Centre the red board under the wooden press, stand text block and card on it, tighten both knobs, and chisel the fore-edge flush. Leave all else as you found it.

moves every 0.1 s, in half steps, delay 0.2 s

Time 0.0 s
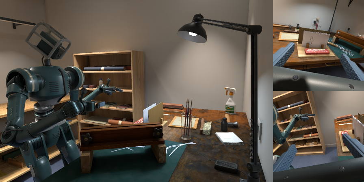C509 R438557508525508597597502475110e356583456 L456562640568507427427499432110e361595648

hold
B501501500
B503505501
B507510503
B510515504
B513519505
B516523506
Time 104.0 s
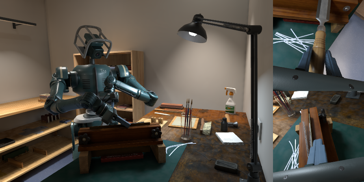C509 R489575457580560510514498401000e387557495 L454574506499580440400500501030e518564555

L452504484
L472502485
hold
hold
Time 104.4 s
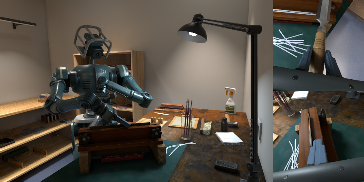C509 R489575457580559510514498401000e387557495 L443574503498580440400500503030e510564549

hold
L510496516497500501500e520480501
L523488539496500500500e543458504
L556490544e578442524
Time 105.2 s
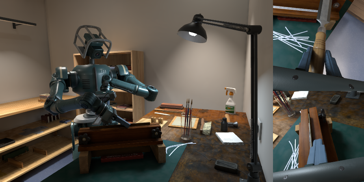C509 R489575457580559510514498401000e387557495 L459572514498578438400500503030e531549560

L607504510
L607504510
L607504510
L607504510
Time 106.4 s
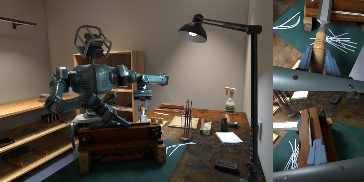C509 R489575457580559510514498401000e387557495 L508573520498578438400500503030e551536615

hold
L501504494
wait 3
L502500487500504500500
L501498480500506500500
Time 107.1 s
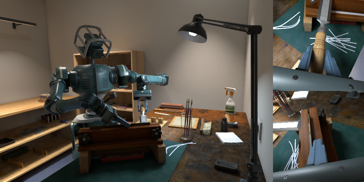C509 R489575457580559510514498401000e387557495 L507574520498578438400500503030e551537615

L504500475
L505506473
L506508474503500499500
L506508476504500500500
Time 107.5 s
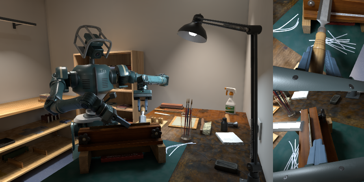C509 R489575457580559510514498401000e387557495 L507573516497578438400500506030e551538611

L504506479
L504504484
hold
hold
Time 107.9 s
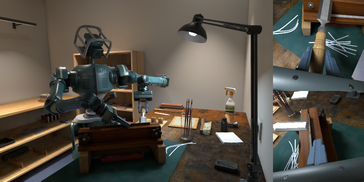C509 R489575457580559510514498401000e387557495 L508574513496580440400500506030e551539608

hold
L504502488
L500502487
L496502487
L489502483
L480502483
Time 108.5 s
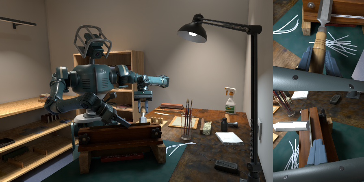C509 R489575457580559510514498401000e388557495 L507574513497580440400500505030e551540607

L472502481
L460504477
L447502475
L444504478
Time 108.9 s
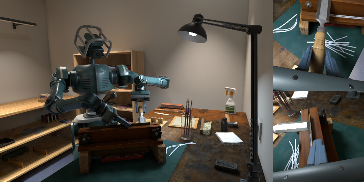C509 R489575457580560510514498401000e388557495 L502574512498580440400500503030e550542601

L442504477
L445504476
L445502476
L442502477
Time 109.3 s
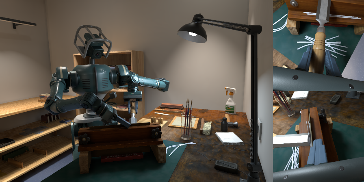C509 R489575457580560510514498401000e388557495 L490574510499580440400500503030e547546589

L439502475
L443502475
L445502476
L445504476
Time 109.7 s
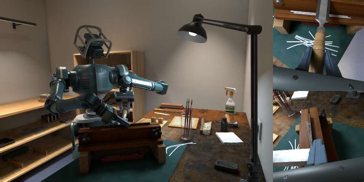C509 R489575457580560510514498401000e387557495 L477574508499580440400501503030e542549576

L445504476
L438502477
L444504478
L445504476
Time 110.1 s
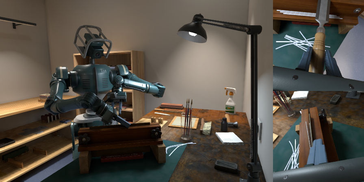C509 R489575457580560510514498401000e387557495 L466574506498580440400501504030e534551565

L445502476
L445502476
L445502476
L445504476
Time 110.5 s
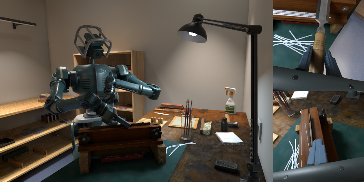C509 R489575457580560510514498401000e388557495 L454574504498580440400501504030e525553555

L443504475
L457504478
L480502481
hold
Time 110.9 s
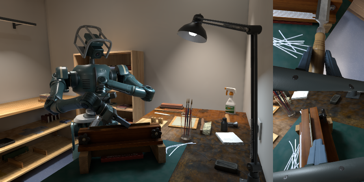C509 R489575457580560510514498401000e388557495 L442574502498580440400501504030e515553547

hold
hold
L520492501497504501500e531474509
R496556495 L543478517e552462522
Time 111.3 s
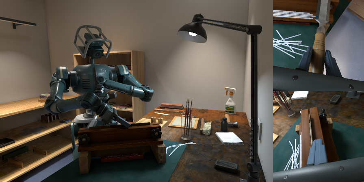C509 R489575457580559510514498401000e388557495 L443574502498580440400500504030e514553547

R496538498 L564470537497506501500e568470544
R496512500 L577466544497508501500e578478562
R492474503 L579476529497520501500
R487434507 L575488511500530500500e581502604
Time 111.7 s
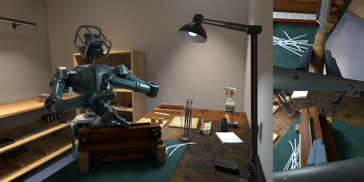C509 R488575457578562511514499401000e387556495 L455568509494579438400500509030e529546556

R471414521 L566496502500534500500
R451426534499500502500 L560502497498536499500
R440440539 L557504493498536499500
R436442541 L557504493497536501500
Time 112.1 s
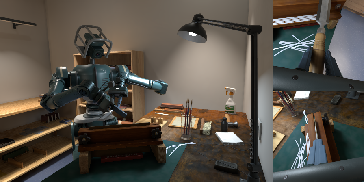C509 R481558462576564510514499401000e381551492 L471567510477578442407500537030e544546578

R437444544 L559504494497536501500
R438446542 L561504495498536499500
R448456536 L561502495498538499500
R462468526 L559504494498538499500
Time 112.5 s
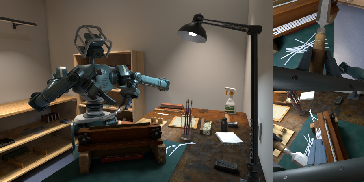C509 R469547470576564510514499401000e367550490 L483567509463577449419499558030e549543594

R482484513 L561512495499536502500
L560522497500536500500
R500500500 L558538496498536499500
L555556497498536499500
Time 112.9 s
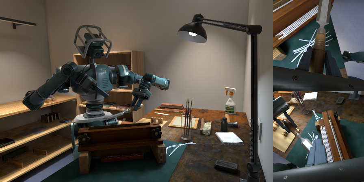C509 R464543473576564511514500401000e363549490 L498571508448577463441499581030e550543599

L541580499498526499500
L525596499498516499500
L512604499500508500500
L503606499
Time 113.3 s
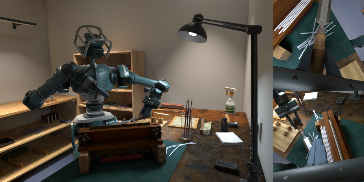C509 R464543473576564511514500401000e363548490 L506589508442577472456500590030e548549598

L500600500
L499586502
L500562500
L500538500
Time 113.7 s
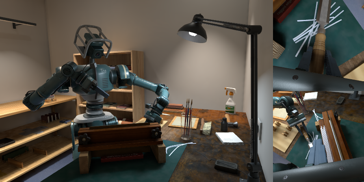C509 R464543473576564511514500401000e363548490 L506608508442577472456499590030e545557598

L500518500
hold
L499502502500500500500
hold
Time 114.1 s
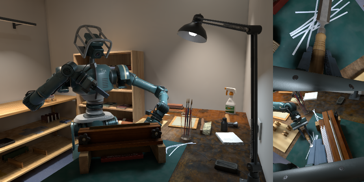C509 R464543473576564511514500401000e363548490 L506613508442577472456500590030e545559597

L500500500500498500500
hold
L500500500500500500500
hold
L500500500500498500500
hold
